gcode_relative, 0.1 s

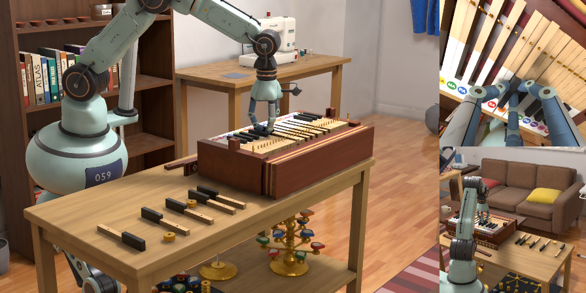R 478 274 129, -2 4 -100, 2 -100 -4, 14, tips 0 -14 147, 13 9 147, -13 9 147. Base. Camera 1543 -1056 602, -66 69 -30, 73 69 -1

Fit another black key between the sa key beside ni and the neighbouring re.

G91 G1 X0.0 Y0.0 Z0.0 A0.0 B0.0 C0.0 S1.2
M100 (thumb) 0.0 -10.0 5.4
M100 (index) 2.7 6.8 3.0
M100 (middle) -2.5 6.6 2.9
